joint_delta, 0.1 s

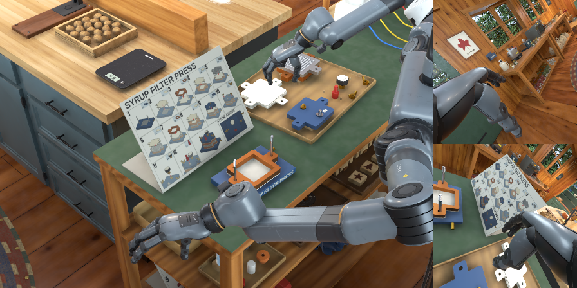R joints 40 114 -54 137 74 -31 33, 505 -326 185, 1 1 -100, 93 36 2, 61, tips 17 8 124, 27 85 125, 6 85 125, -13 40 66. L joints 67 122 -95 125 12 -39 107, 547 510 270, 38 24 -89, -77 -46 -45, 96, tips 17 13 122, 29 -106 123, 6 -107 125, -18 -107 121. Torso joints 711. Base. Camera 111 1253 1294, 28 -71 -65, -94 -35 -3

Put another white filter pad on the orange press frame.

R470436487457349459661499t500500500i500500500m500500500r500500500 L500499500499500500500500t500500500 B500500500
